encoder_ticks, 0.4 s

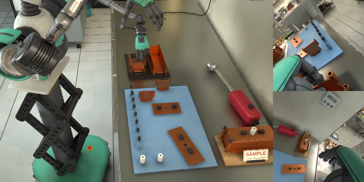R joints 123 34 -73 83 -96 103 -132, 480 -131 578, 0 0 -100, 100 0 0, 96, tips 15 -12 123, 21 106 124, 4 106 125, -13 107 122, -28 104 102. L joints 45 79 -61 99 122 -56 -73, 405 299 109, 1 -10 -99, -27 96 -10, 0, tips 15 -38 124, 23 -51 125, 6 -53 125, -10 -43 55, -22 -42 51. Torso joints 386. Base. Camera 596 -900 990, -12 72 -68, 98 18 1
3445,2439,1214,2996,957,3222,543,96,15,-12,123,21,106,124,4,106,125,-13,107,122,-28,104,102,2561,2945,1351,3179,3434,1412,1222,0,15,-38,124,23,-51,125,6,-53,125,-10,-43,55,-22,-42,51,386,0,0,2048

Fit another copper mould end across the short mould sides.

3445,2439,1214,2996,957,3222,543,96,15,-12,123,21,106,124,4,106,125,-13,107,122,-28,104,102,2542,2985,1346,3222,3428,1478,1273,0,16,-48,120,21,-44,122,6,-48,122,-10,-43,55,-21,-41,51,386,0,0,2048
